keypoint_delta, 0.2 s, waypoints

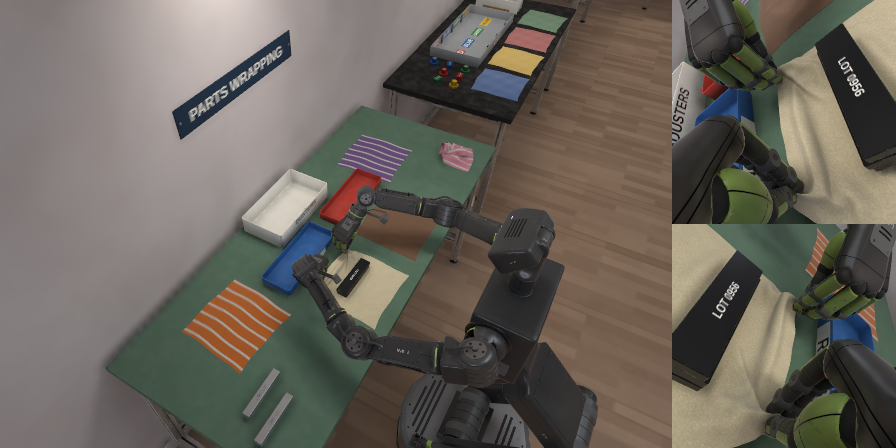R 16 1369 1161, -9 99 5, -65 -2 -76, 0, tips 16 41 125, 21 53 126, 7 49 126, -13 47 122, -28 49 109. L -75 1368 1023, -9 99 5, -37 2 -93, 0, tips 14 -48 123, 23 -52 126, 7 -51 127, -12 -47 121, -27 -49 109. Base. Camera 1407, -1 73 69, 100 1 0

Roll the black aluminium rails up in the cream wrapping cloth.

R513493491488498507488498507t504536481i497479490m498488493r500500500l501500500 L513492492487498508488498508t505471483i495523489m498513494r500500500l500499500 B500500500
